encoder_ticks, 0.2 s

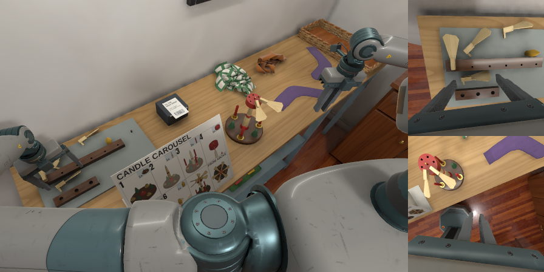R joints 98 57 -93 123 -84 91 68, 497 -286 296, -1 0 -100, -4 -100 0, 19. L joints 75 83 -103 82 -81 58 30, 464 679 67, 7 -10 -99, 57 -82 12, 118. Torso joints 815. Base. Camera -1 299 885, 57 -17 -80, -18 -98 9
3165,2697,994,3448,1095,3086,2824,19,2901,2996,874,2981,1125,2710,2387,118,815,0,0,2048

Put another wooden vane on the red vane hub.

3165,2697,994,3447,1096,3087,2824,19,2880,2979,861,2957,1146,2674,2369,118,815,0,0,2048
